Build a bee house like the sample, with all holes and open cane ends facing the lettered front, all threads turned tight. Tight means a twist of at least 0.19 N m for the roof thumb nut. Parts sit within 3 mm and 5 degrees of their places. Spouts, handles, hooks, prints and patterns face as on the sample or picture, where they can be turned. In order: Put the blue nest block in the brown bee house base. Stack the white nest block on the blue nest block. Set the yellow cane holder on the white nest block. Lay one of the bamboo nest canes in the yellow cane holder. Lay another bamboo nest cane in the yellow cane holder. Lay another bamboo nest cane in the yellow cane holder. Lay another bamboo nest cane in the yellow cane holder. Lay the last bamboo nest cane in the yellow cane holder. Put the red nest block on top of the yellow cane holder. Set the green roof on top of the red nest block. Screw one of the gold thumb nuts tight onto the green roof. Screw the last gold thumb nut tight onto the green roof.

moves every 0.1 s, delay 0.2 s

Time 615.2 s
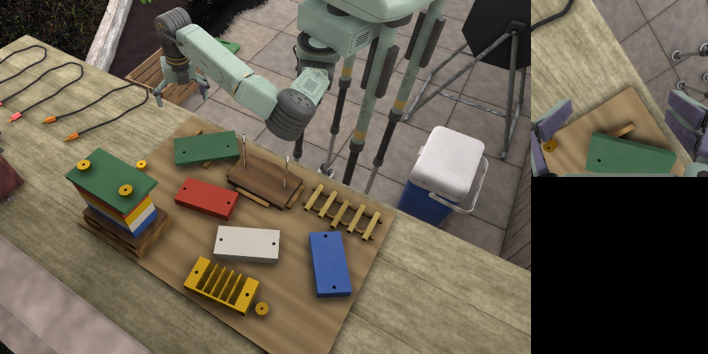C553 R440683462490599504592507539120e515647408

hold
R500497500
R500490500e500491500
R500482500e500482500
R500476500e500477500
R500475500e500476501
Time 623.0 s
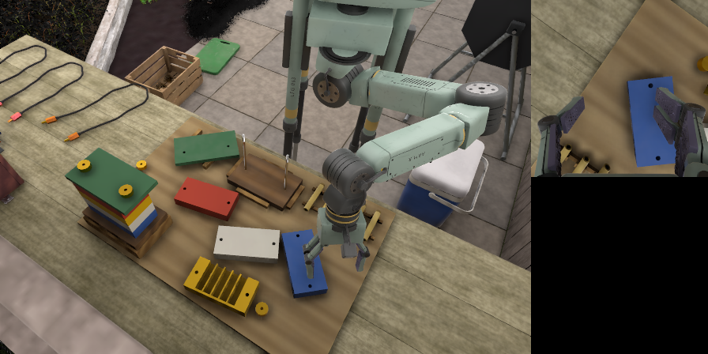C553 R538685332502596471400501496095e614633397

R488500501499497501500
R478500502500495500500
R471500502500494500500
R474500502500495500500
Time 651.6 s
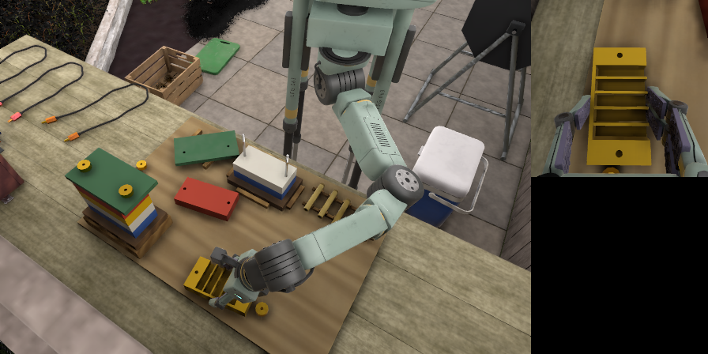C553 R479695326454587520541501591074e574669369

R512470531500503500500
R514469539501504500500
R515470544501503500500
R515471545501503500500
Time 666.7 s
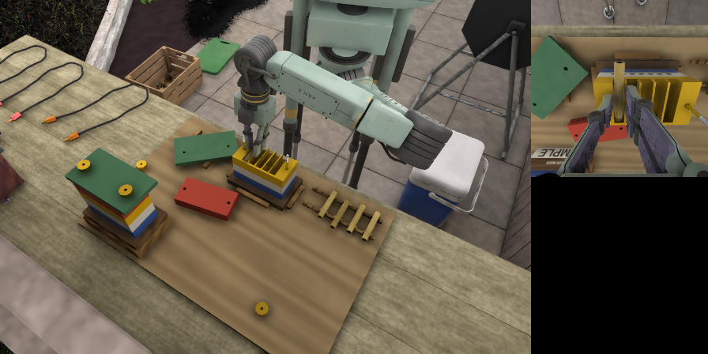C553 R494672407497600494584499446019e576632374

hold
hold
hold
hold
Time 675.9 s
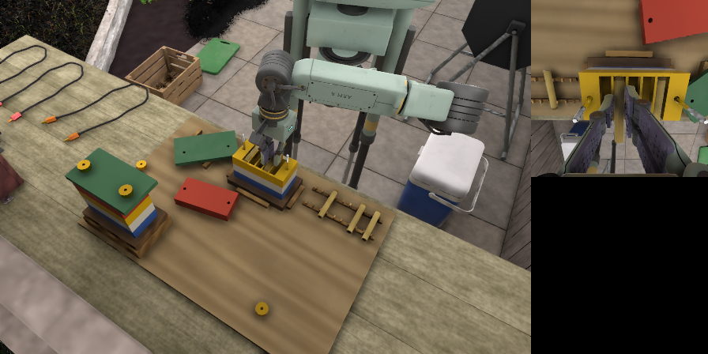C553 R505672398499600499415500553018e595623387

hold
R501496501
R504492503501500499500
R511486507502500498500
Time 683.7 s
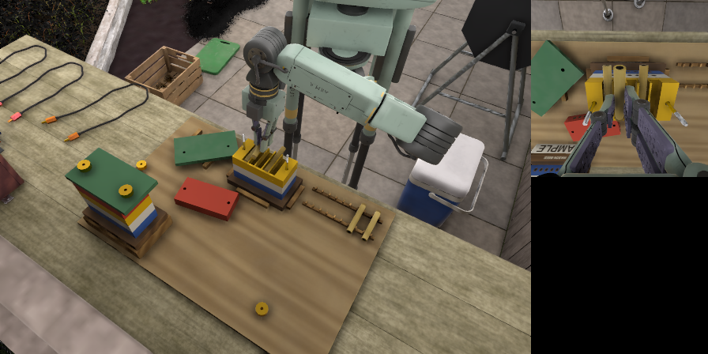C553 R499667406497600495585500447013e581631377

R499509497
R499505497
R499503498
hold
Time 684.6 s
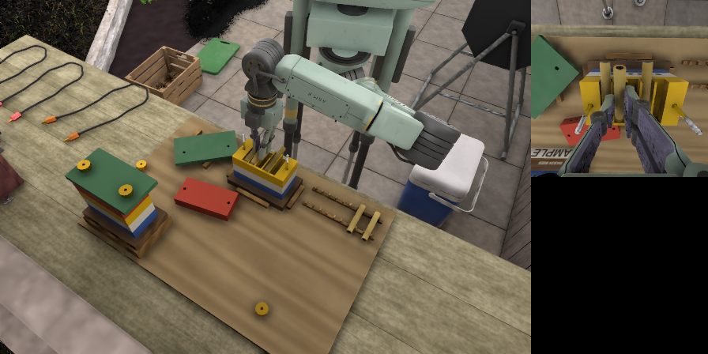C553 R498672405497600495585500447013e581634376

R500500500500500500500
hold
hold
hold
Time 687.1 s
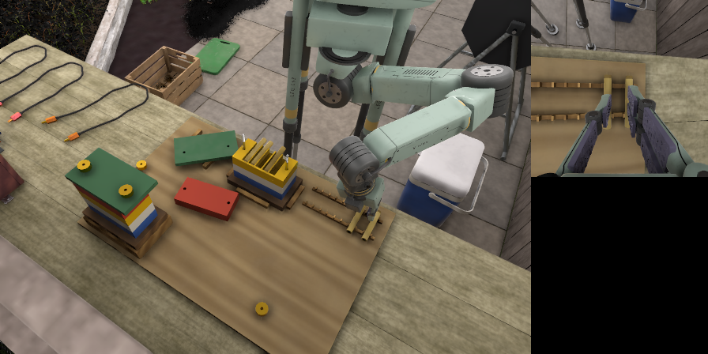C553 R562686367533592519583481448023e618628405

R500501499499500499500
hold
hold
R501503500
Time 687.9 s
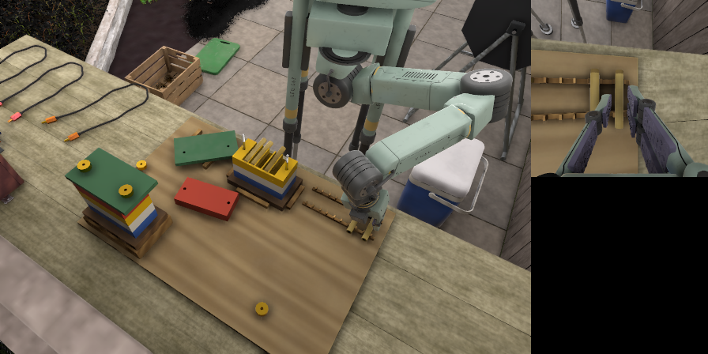C553 R564690364535592519582479447023e618630404

R502508500
R501504500
hold
hold
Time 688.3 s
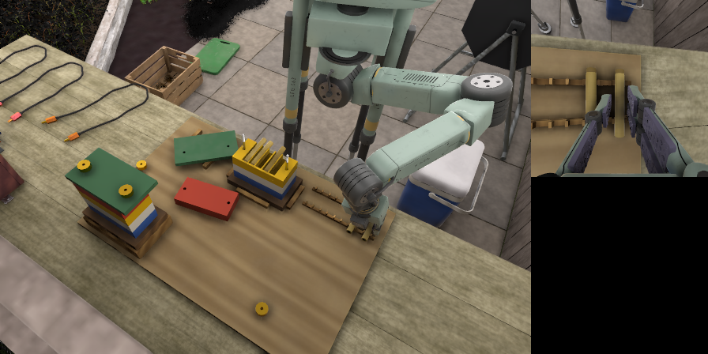C553 R566695364535592519583479447023e619633404

R500499500500500500477
hold
R500500500
hold
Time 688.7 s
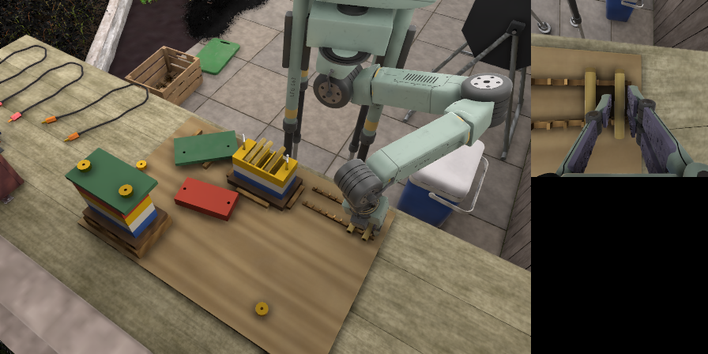C553 R566695365535592519583479447022e619633404

hold
hold
hold
hold
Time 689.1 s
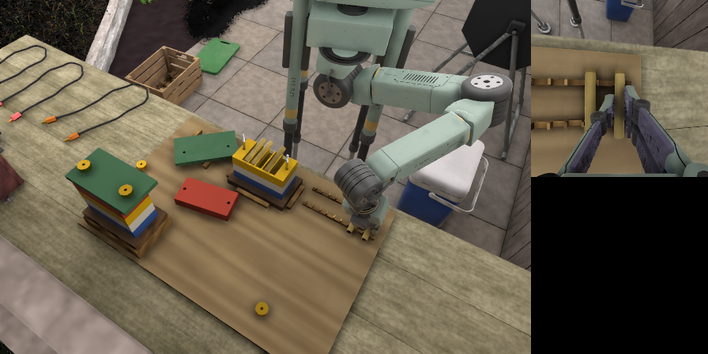C553 R566695365535592519583479447013e619633404

hold
hold
R499496501499498500500
R497491501497495501500
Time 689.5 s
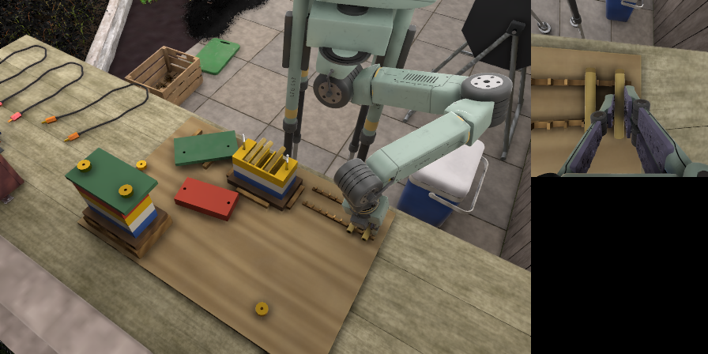C553 R566695365535592519583479447013e619633404

R492483503494489501500
R487476506491481501500
R483473510488473501500
R480474513487468502500
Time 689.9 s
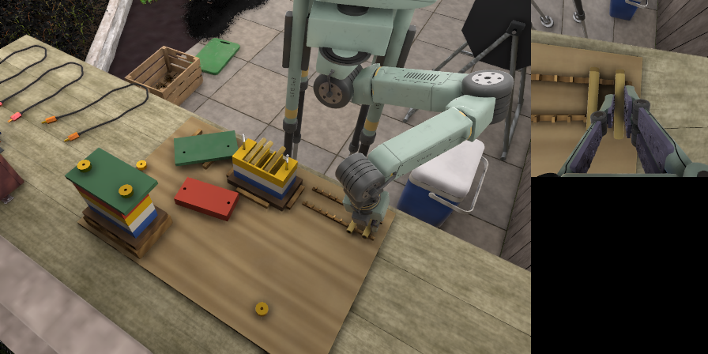C553 R564692365533593517587478455013e619631405

R477476518487464501500
R474477521487462501500e498484510
R472478524488461502500e500496504
R472478526489460502500e500501499
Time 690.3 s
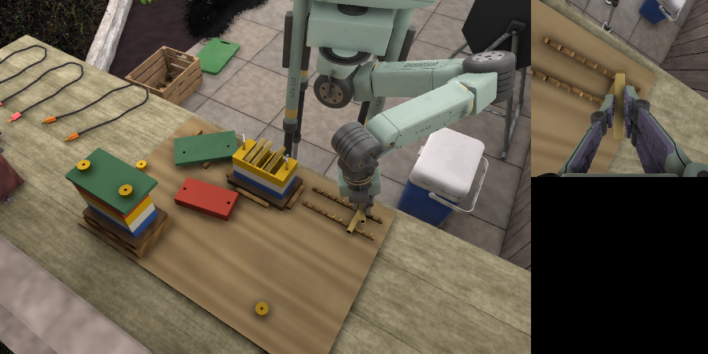C553 R556681371525596512597475501013e618621410

R472479527490461502500e497500496
R471479528491460502500e495497495
R470480529492459502500e492495493
R471482527493460503500e491497490
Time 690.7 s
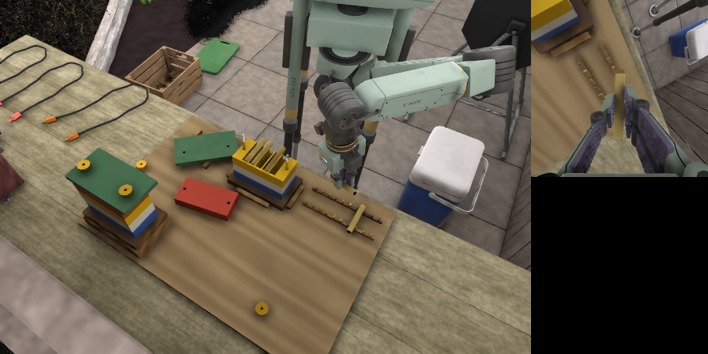C553 R545671381517598507581482556013e617619411

R472484525493459503500e490499488
R474486522494459504500e489501486
R475489519494459504500e489500486
R477493516495459504500e488501485
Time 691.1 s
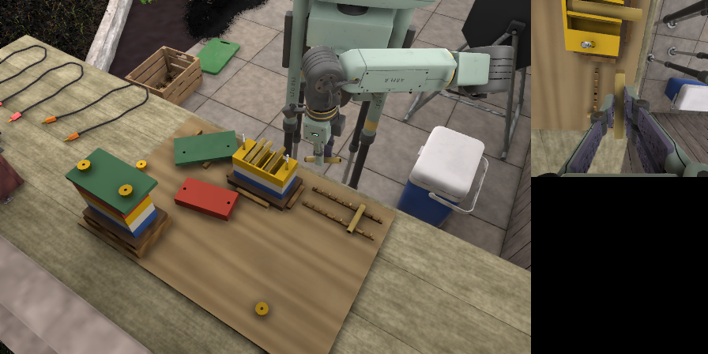C553 R533664393511599503536493593013e614617408

R478497512496458505500e488503485
R480500508496459505500e490503487
R482504504497459505500e491504488
R482507501497459505500e492505488
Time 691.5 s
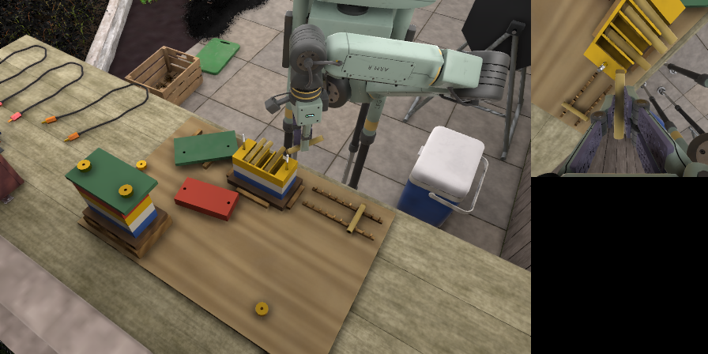C553 R523660400504600499477502597013e609617402

R484510497498464505500e493506488
R486511495498471505500e493510486
R489509496499479504500e495508490
R493507497499488502500
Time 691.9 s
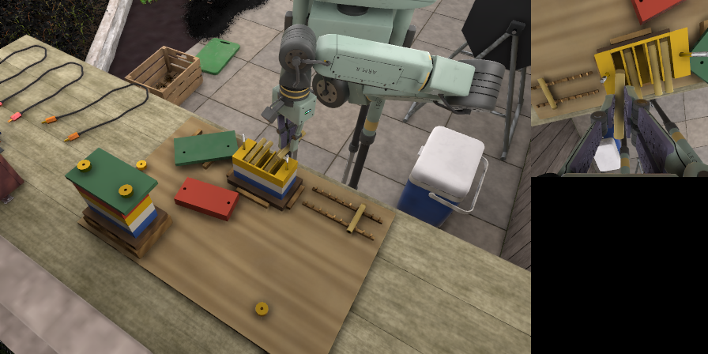C553 R515663400499600496428502570012e604619397

R497503498500495501500
hold
hold
hold
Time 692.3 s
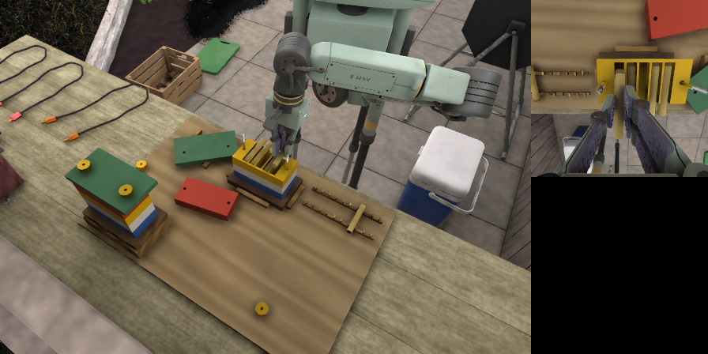C553 R512666399496600494415500553012e603620394

R500502500
R500504499
R499508498e498506495
R498511498e497512490
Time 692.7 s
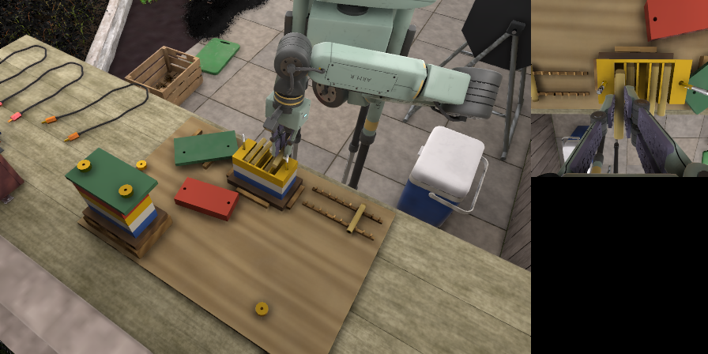C553 R512666399496600494415500553012e603621394

R498511497e496514489
R498508497e496512490
R499505498e497508494
R499503499
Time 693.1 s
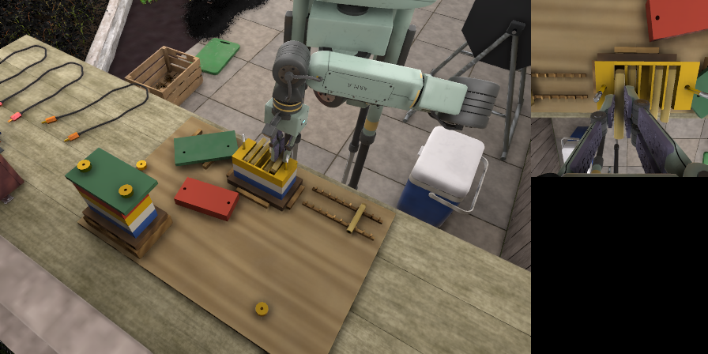C553 R511670398496600495415500553012e602625391

R500502499
hold
hold
hold
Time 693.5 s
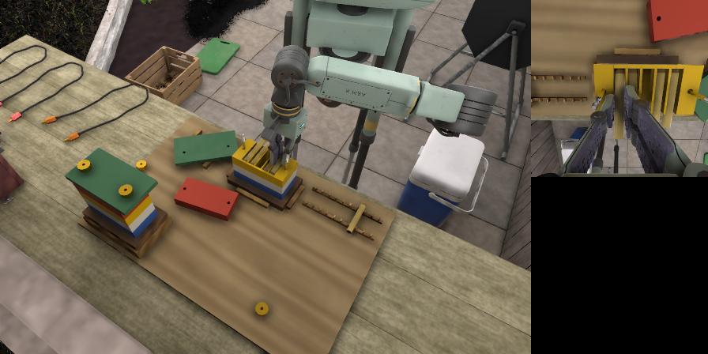C553 R511672397496600495415500553012e602627390

R500499500499500500510
R500499500499500500506
R500500500
hold
hold
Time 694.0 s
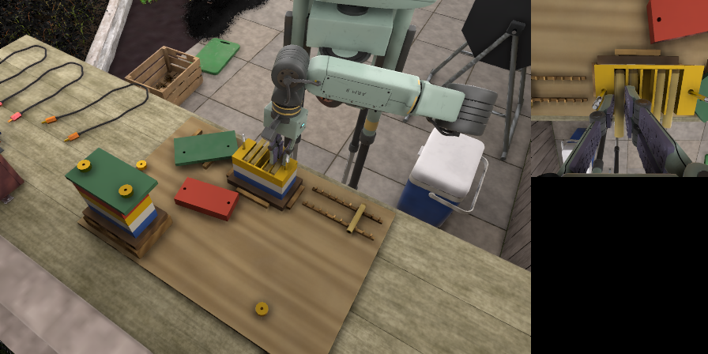C553 R511672397496600494415500553018e602627390

hold
R502497500501500499500
R506493499502500499500
R515490498503500498500
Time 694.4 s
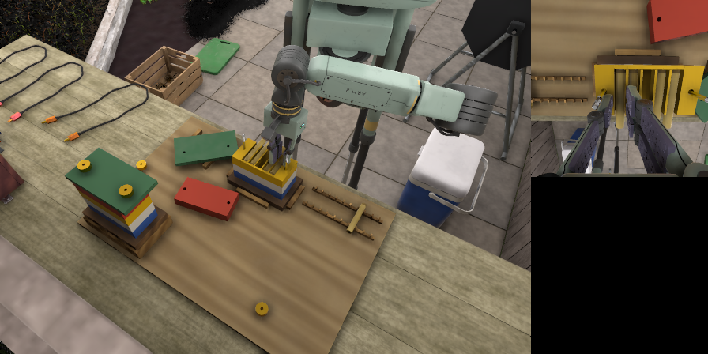C553 R511672397496600494415500553019e602627390

R526491496505500497500
R536497493506500496500
R542505489508500495505e529513520
R545512482509500494500e530503529
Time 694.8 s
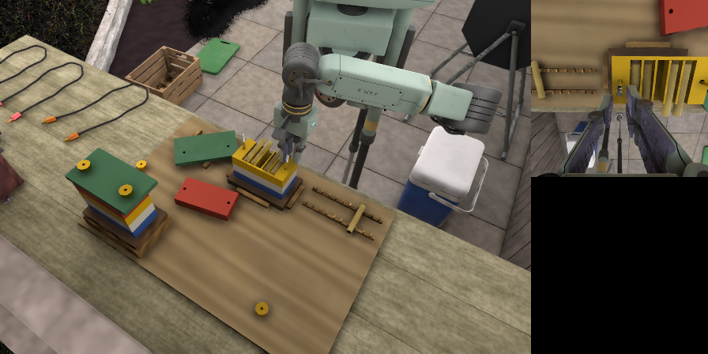C553 R519668396499600499415500553019e606628392

R543517477509500494500e524500527
R539519472508500494500e517496522
R537521468508500494500e510500513
R535521467508500494500e505497508
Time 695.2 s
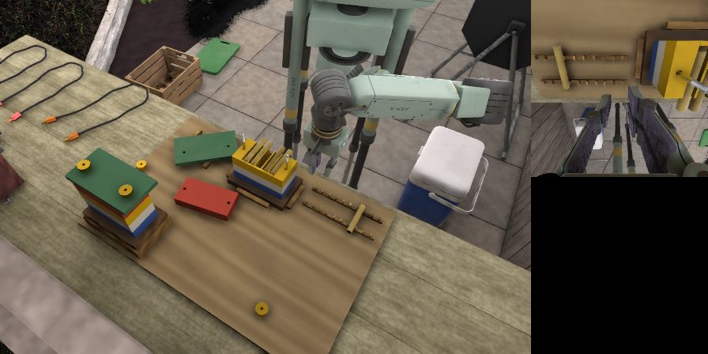C553 R537674388507599512415499553024e617632402

R534522467508500494500e501495504
R530520470506500495500e499498499
R525519475505500495500e498506494
R516514484503500496500
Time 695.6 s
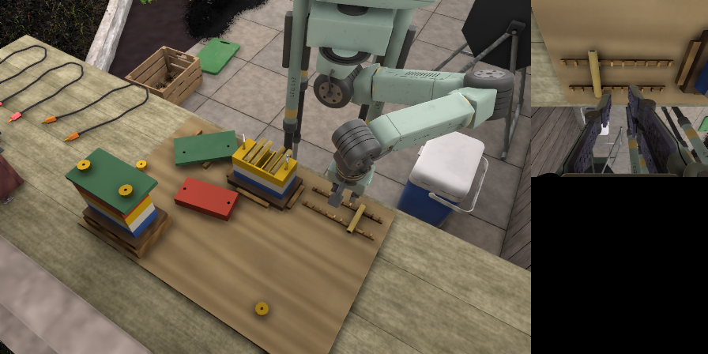C553 R552682374514596525415499553024e620631406

R509510491502500498500
R504504496
hold
hold
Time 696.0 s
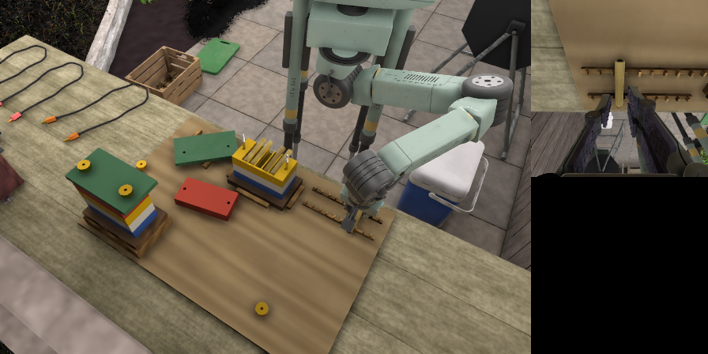C553 R558688369518594530415499553024e620633404

R499500500
hold
hold
R500504501
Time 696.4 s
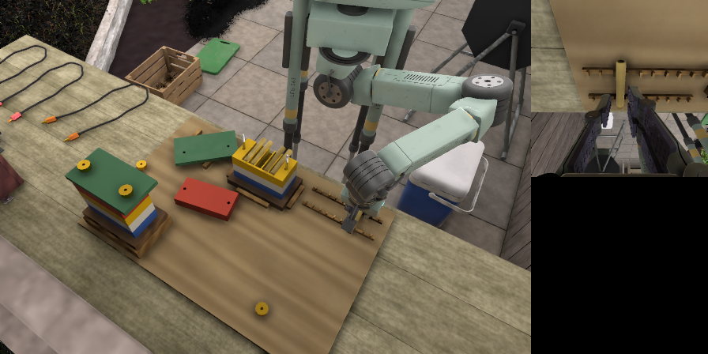C553 R558688368518594529415500553024e620633404

R500508502500501500500
R500514503
R501517503e501498502
R501514502e499490504
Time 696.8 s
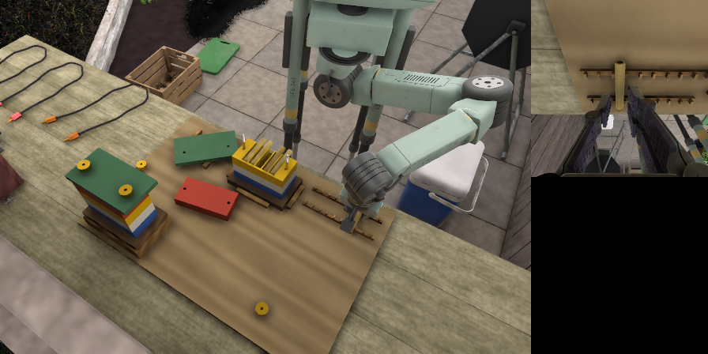C553 R558690369518594529416500554024e620634404

R501508501e498490503
hold
hold
hold
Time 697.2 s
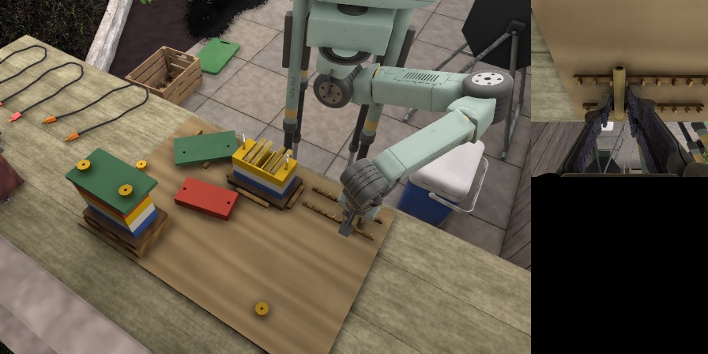C553 R558695370518594529416500554024e620632405

R500500501500500500477
hold
hold
hold
R500500500
